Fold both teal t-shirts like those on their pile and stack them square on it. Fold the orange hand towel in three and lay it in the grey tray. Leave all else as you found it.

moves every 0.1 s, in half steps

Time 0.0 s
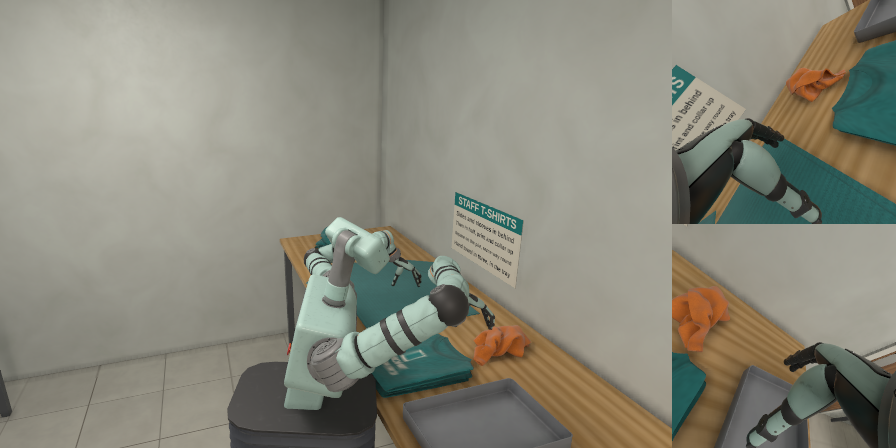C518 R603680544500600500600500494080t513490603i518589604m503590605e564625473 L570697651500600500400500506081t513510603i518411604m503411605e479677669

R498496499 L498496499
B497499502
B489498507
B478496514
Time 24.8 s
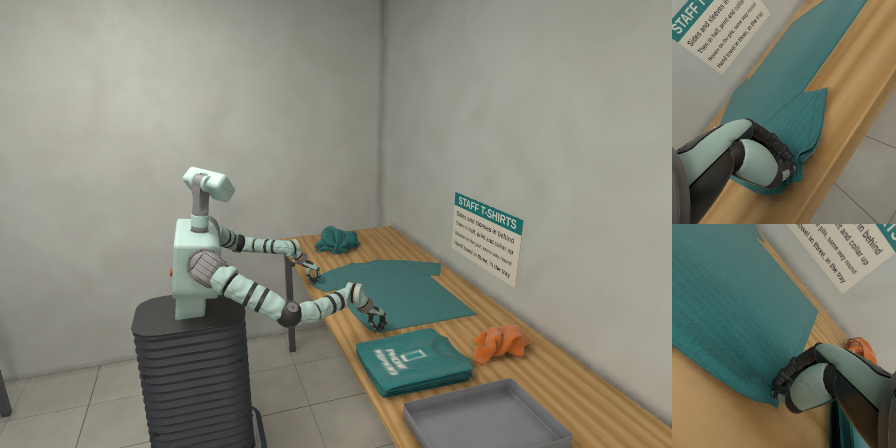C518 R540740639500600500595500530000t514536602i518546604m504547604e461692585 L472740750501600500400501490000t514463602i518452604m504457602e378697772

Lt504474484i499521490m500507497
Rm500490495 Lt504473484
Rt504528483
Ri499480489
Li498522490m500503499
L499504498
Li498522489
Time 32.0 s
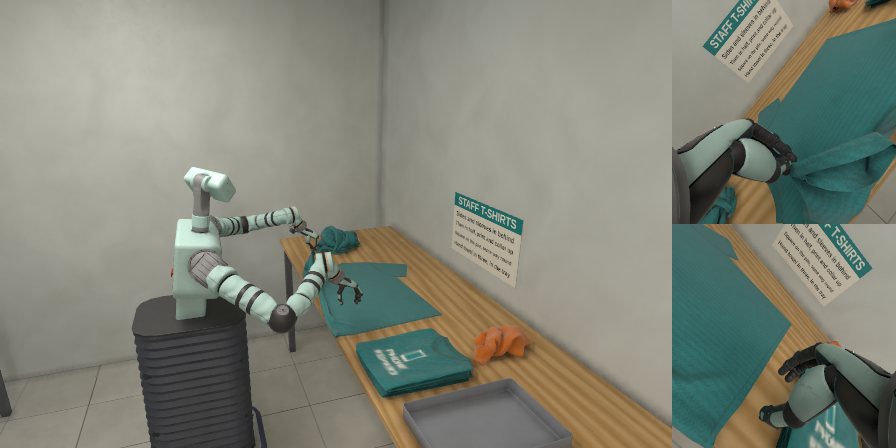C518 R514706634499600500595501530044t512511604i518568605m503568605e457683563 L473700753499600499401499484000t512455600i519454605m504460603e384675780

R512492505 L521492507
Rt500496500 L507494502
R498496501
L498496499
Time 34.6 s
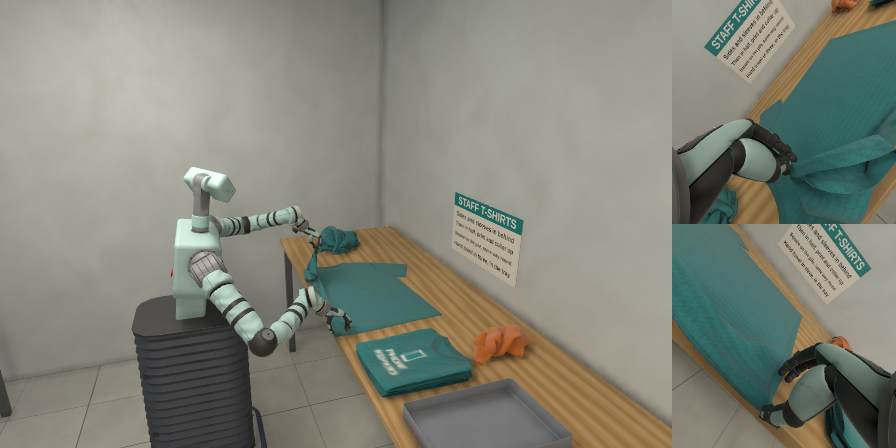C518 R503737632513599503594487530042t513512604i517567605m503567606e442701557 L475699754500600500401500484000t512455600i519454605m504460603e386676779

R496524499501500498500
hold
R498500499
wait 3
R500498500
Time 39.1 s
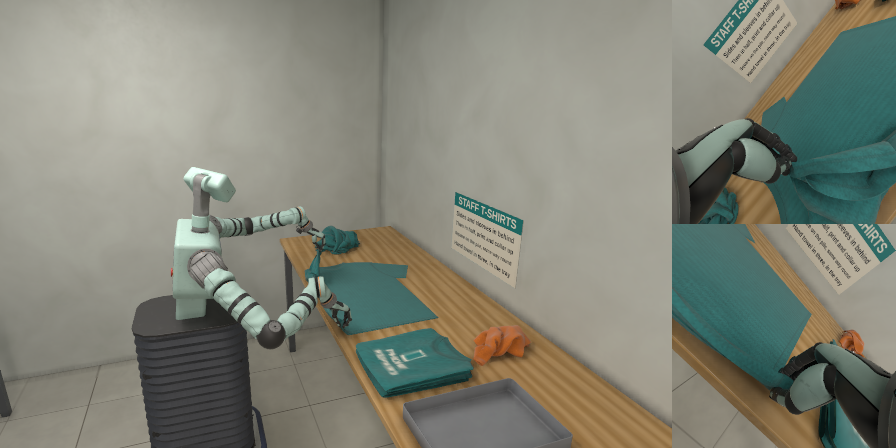C518 R506730633496600499595504530001t514534603i518547605m503548604e450695561 L481701756500600500401500483000t512455600i519454605m504460603e390677777

R532476510496498516500 L534508511500496500500
R531482508497500513500 L534510511
R529486507497500511500 L532512512501496498500
R525490508495500512500 L532514512
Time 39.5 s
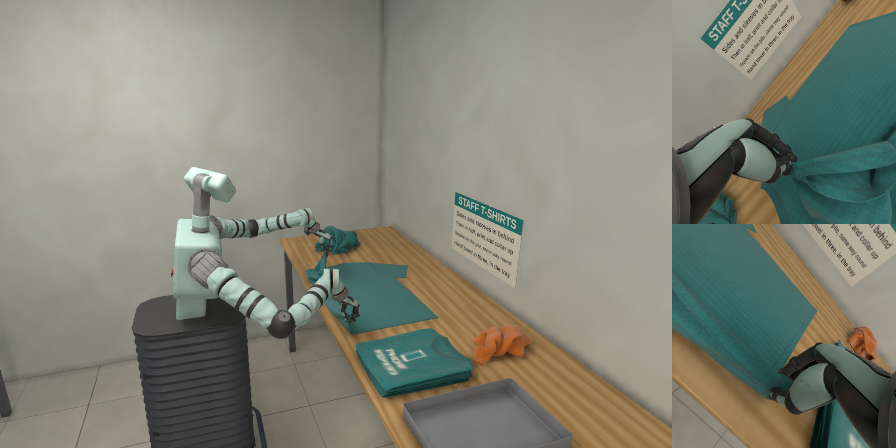C518 R513727635485599496594516530001t514534603i518547605m504548604e456691568 L489704759500600500402500480000t512455600i519454605m504460603e396678773

R523496508497500511500 L532514510500498500500
R522500506496500509500 L532516512500496500500
R522502504496500509500 L530518510
R520504505498500509500 L529520508501498498500
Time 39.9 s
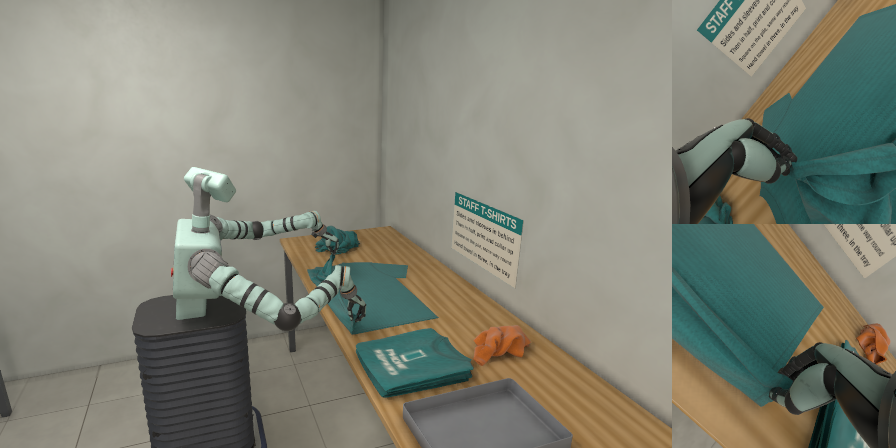C518 R518727637476597493592525530001t514534603i518547605m504547604e460688575 L497708762499600500402499478000t512455600i519454605m504460603e402680769

R518506505498500507500 L527522509
R516508506498500507500 L525524510502498499500
R516508504498500507500 L525524510
R514508505497500505500 L525526508499498498500
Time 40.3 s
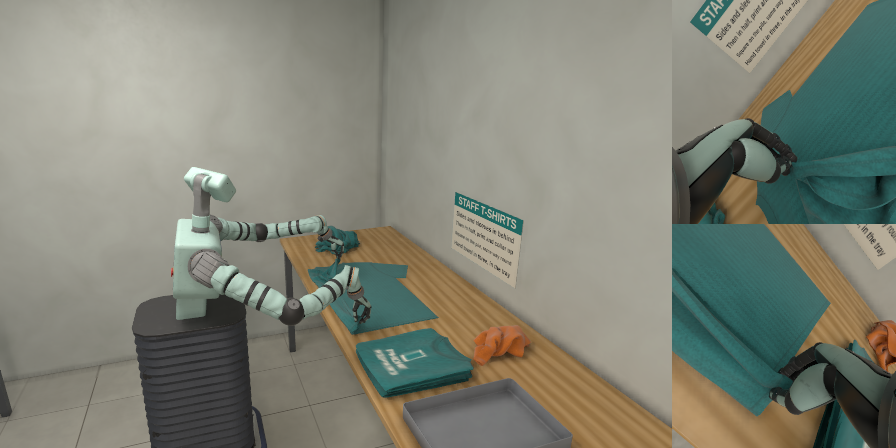C518 R522729638470595491590531529001t514534603i518547605m504547604e463687582 L503715764499600500403499477000t512455600i519454605m504460603e407681765

R511508503497500505500 L525526508
R511506503497500505500 L522528506501498498500
R509508504499500504500 L521530507
R509508502499500504500 L519530507502498499500
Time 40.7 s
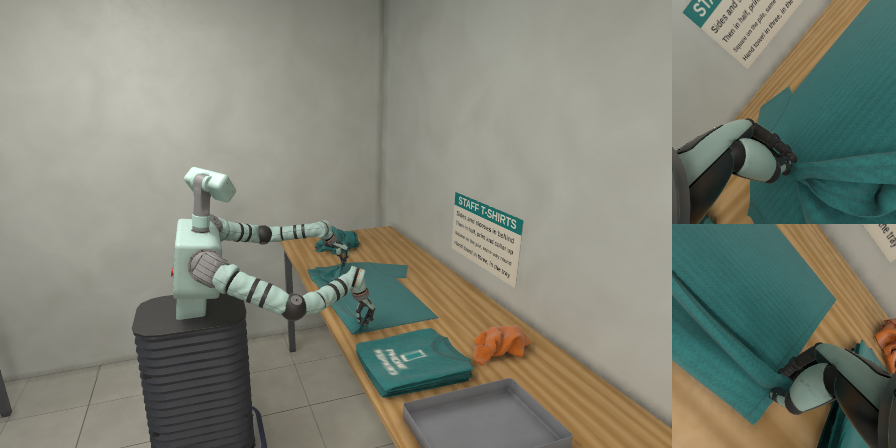C518 R525732639466593489589536529001t514534603i518547605m504547604e464686587 L509722766500600500403500476000t511455600i519454605m504460603e412682760

R507508502497500505500 L518530505
R504510501497500505500 L516532504
R504510501499500504500 L514534505
R504510501 L514530505500498500500
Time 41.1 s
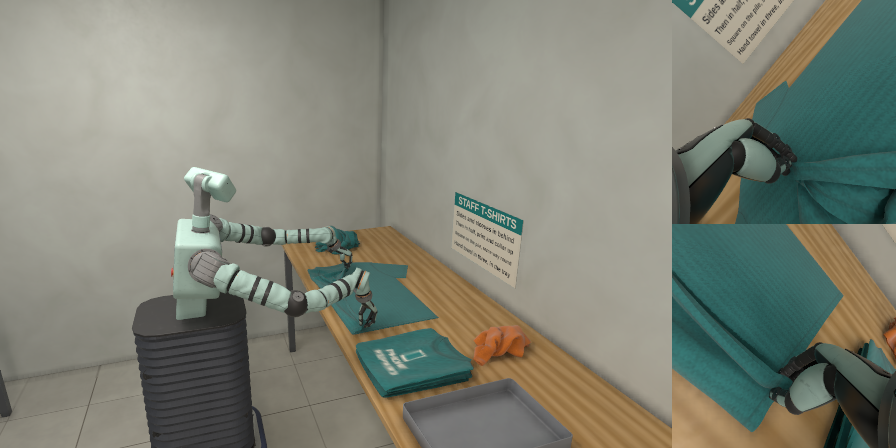C518 R527735639462592488587540528001t514534603i518547605m504547604e465685592 L513730768500600500403500475000t511455600i519454605m504460603e417682754

R502508499499500502500 L509522502
R500504500 L502514499t506479486
L498504501501500498500
hold
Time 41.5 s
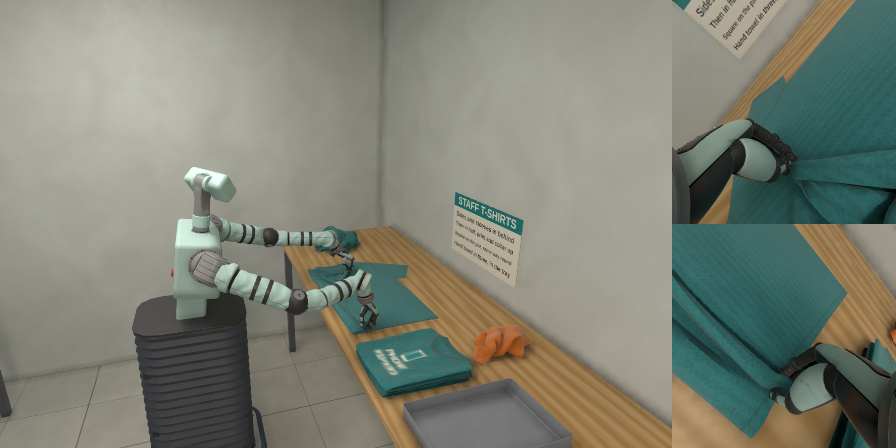C518 R528736640460591487587542528001t514534603i518547605m504547604e465685594 L515734769500600500403500475000t512455600i519454605m504460603e420682750

L495496497
hold
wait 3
L495494497
hold
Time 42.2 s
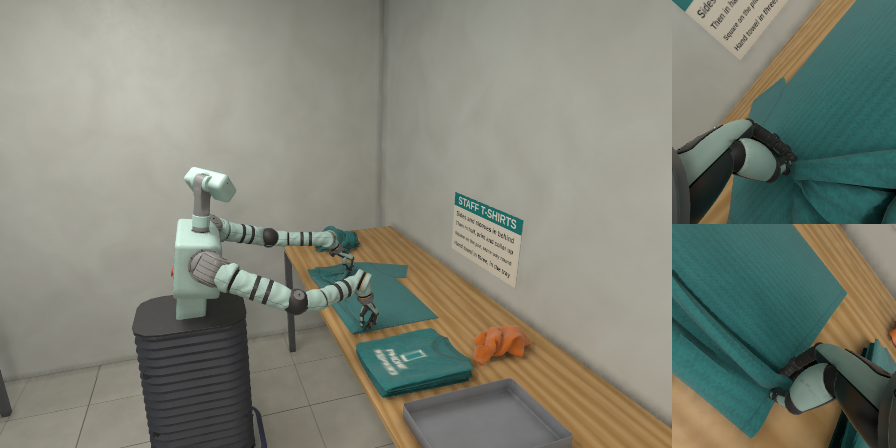C518 R528736640461591487587541528001t514534603i518547605m504547604e465685594 L515734769500600500403500475000t512455600i519454605m504460603e420682750

hold
R498492501503500495500t501516494 L498494499499500498500i497522488
R501490502503500489500t501511496i499493497m500497499 L499494498500500494500t504487492i497517492m500503498
R501490502503500489500t500498500i499503500m499504501 L499494498502500493500t502505501i498503498m500493501
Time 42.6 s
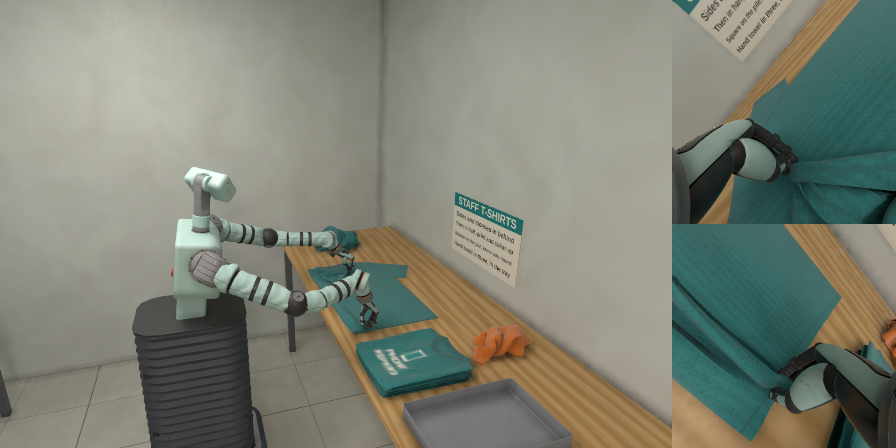C518 R529735640465593489589536528001t514534603i518547605m504548604e465686592 L516734769503600501403503475000t512452598i519459604m503459603e419682751

R501492502504500491500t499494501i500504501 L499494498502500493500t501515505i498498500m500493502
R504494501503500489500t499487501i500510501m500510501 L498496499502500493500t501525506i499488502m500489502
R504494501505500488500t499491502i500505501m500504501 L498498501502500493500t501525507i500490502m500494502
R502494499504500491500t500491500i500507500m500507500 L500496500500500494500t502535507i499482502m500489502
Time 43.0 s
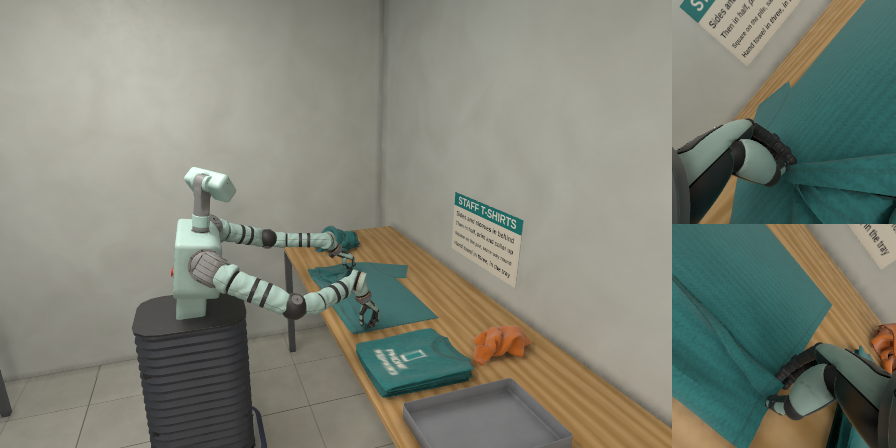C518 R530735641473596492591528529019t513523605i518555606m503555605e464687589 L517734769507600502404508475000t511453597i518458602m503455603e418684752

R502494501504500491500t500498500i500501500m500501500 L499496498500500494500t503536509i500482504m500493503
R504494501503500489500t500494500i500506500m500506500 L500496500502500491500t504547508i500475503m501489502
R504494501503500489500t500492500i500509500m500508500 L500496500502500491500t505556505i498467501m500489500
R507498502504500491500i500508500m500508500 L502496499502500491500t502517500i499487500m500488500
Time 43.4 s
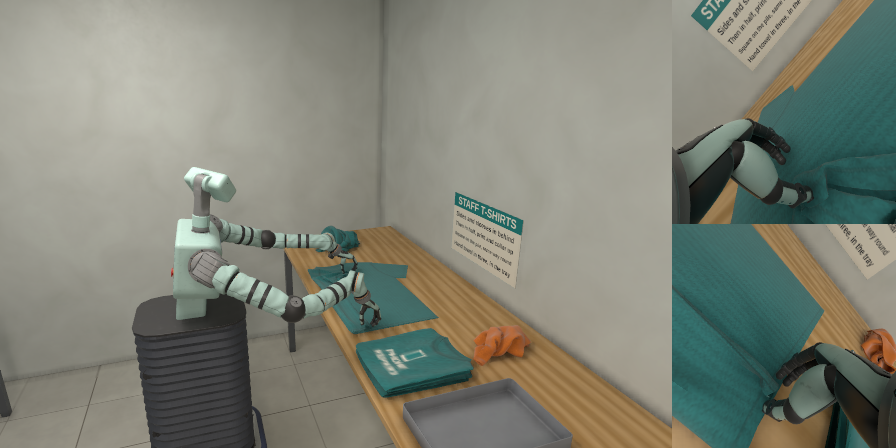C518 R532734641481598494593520530033t513517605i518563606m503562605e463688587 L518734769513599503404514475051t514500604i517431605m503441605e416685753

R514500505503500489500 L507496502504500491500t500495500i500499500m500491500
R521500509504500484500 L513496503504500484500t500485501i501506501
R526500511505500482500 L518496503505500480500t500489500
R528500513507500479500 L518496505507500479500t499495500
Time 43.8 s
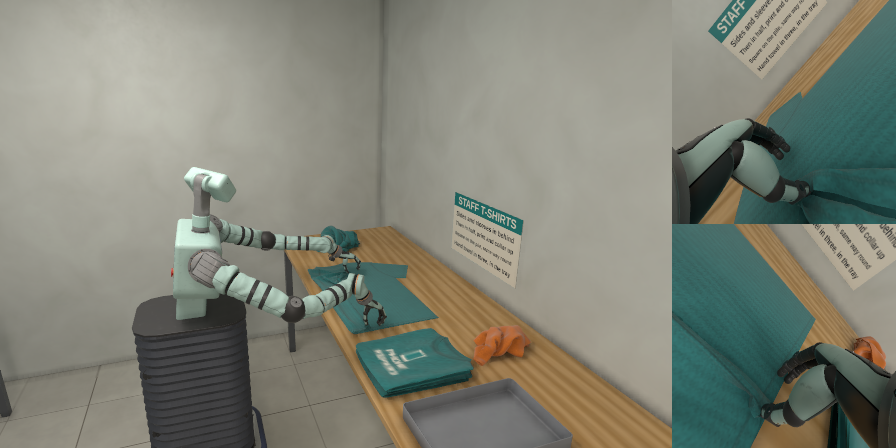C518 R538735644492600497595508530039t513514604i518565606m503565605e463689588 L522734771525597507407526476041t514488605i518434606m503435605e417686752

R530498510507500479500 L516492506505500480500
R527492509507500481500 L509486504504500484500t499499500
R523482508506502484500 L504476499504500491500
R512472505503500487500 L498468499
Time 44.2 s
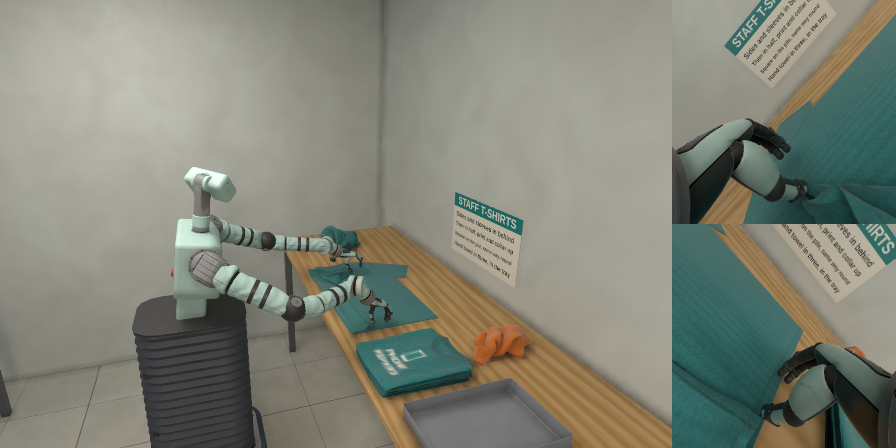C518 R544733646505600502595495530039t513514604i518565606m503565605e463689590 L525730771534594509409535477040t513487605i518434606m503434605e417687752

R504464501502500491500 L491462498
R502460499 L488458495499500502500
R500458500501500498500 L486458494
R500458500 L484460496499500504500
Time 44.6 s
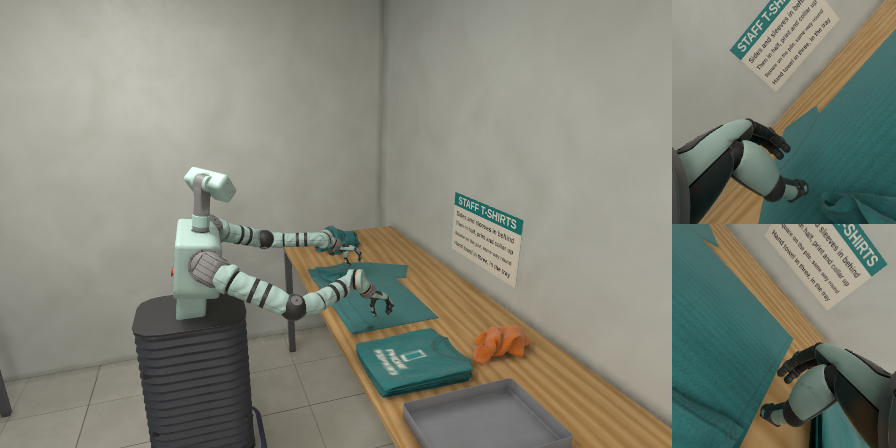C518 R545725646508600503595491530039t513514604i518565606m503565605e464687588 L523722771533594509409534476040t513487605i518434606m503434605e414686756

R500460500 L486462494497500505500
R498468501 L488470495499500504500
R498480499 L491480496
L493488498
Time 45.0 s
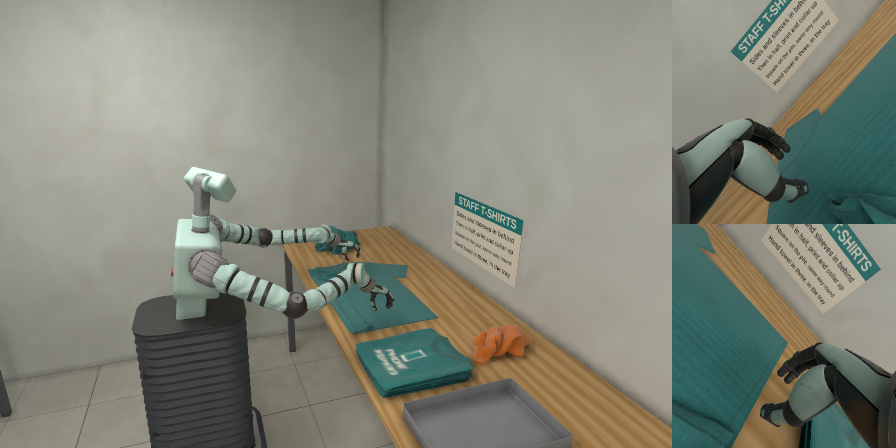C518 R546720647508600503595491530039t513514604i518565606m503565605e465685588 L521717770530595508408531476040t513487605i518434606m503434605e412685758

R498494499 L496494499498500501500
hold
hold
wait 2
B505500500
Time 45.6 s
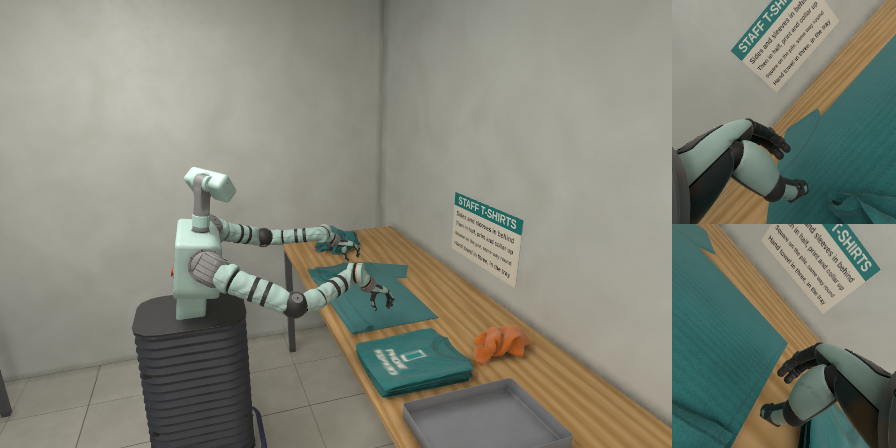C518 R546719647508600503595491530039t513514604i518565606m503565605e465685588 L521717770530595507408531476040t513487605i518434606m503434605e412685758

B514501500
B523501500
B532501500
B540502500
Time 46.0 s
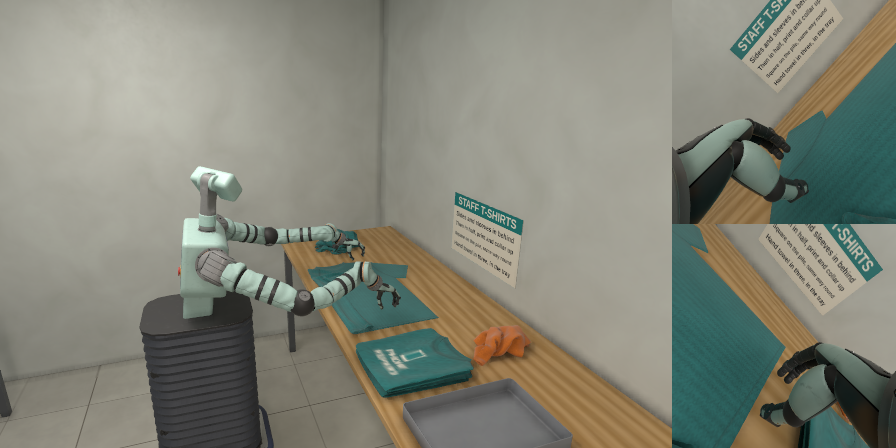C518 R554719649508600503595491530039t513514604i518565606m503565605e474685592 L530717773530595508408531476040t513487605i518434606m503434605e422684761

B547502500
B552502501
B555502501
B557502500
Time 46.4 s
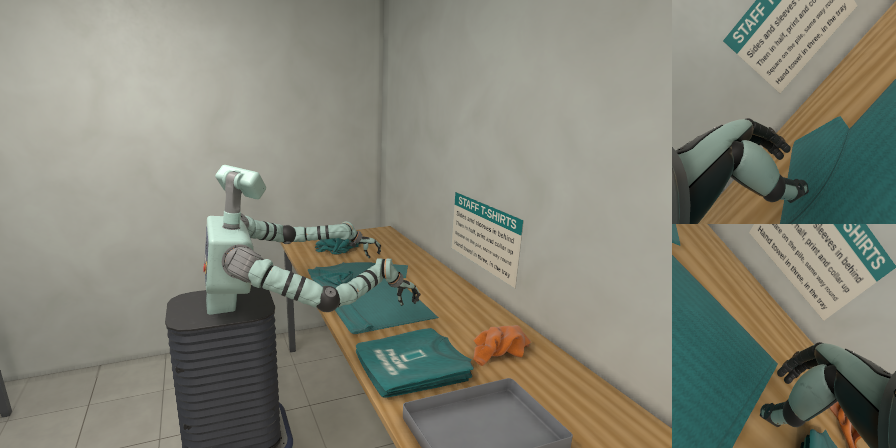C518 R576719657508600503595491530039t513514604i518565606m503565605e496685599 L551717781530595507408531476040t513487605i518434606m503434605e443684769

B557503500
B555503500
R496496499 B552502500
B547502500
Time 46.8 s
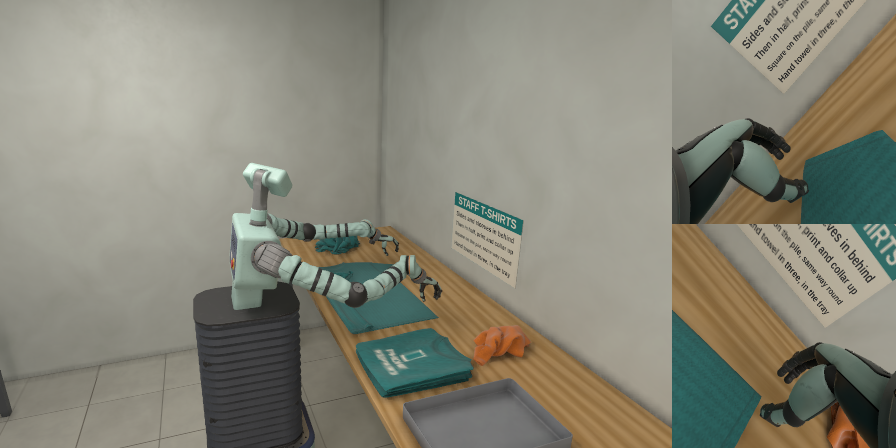C518 R600720666508600503595491530039t513514604i518565606m503565605e519685607 L575718790530595507408531476040t513487605i518434606m503434605e466685777

L495492495 B540502500
B533501500
B524500501
B515500501
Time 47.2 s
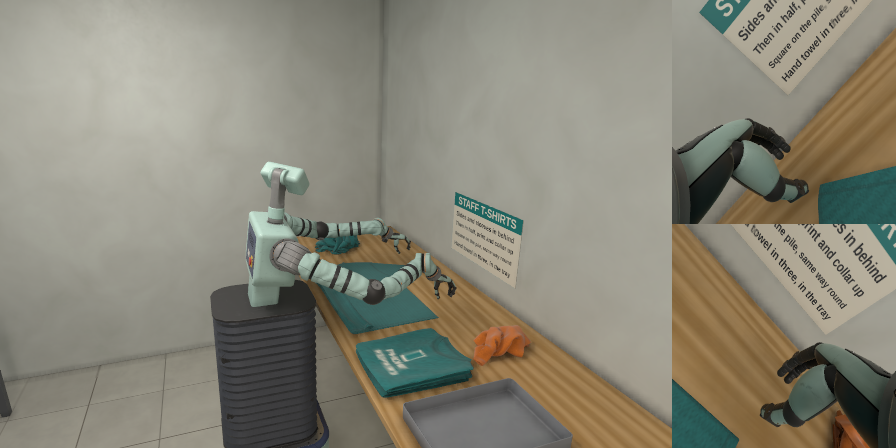C518 R614720671508600503595491530039t513514604i518565606m503565605e533685611 L589718795530595507408530476040t513487605i518434606m503434605e479685782

hold
hold
L491494496 B500500500
L479496491501504502500
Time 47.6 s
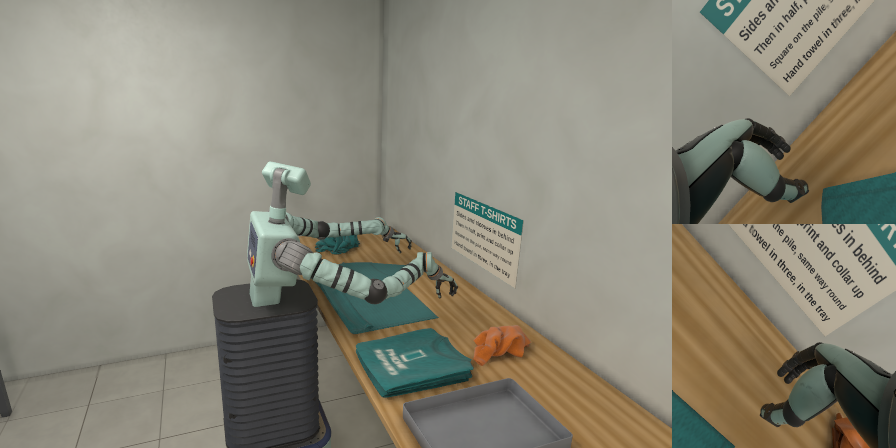C518 R615719671509600503595491530039t513514604i518565606m503565605e534685612 L590717795530595508408531476040t513487605i518434606m503434605e481685783

L463500485499510504500t500501500m500499500
L440500477498516507500
L419496470498520509500i500499500
L408494467498524509500
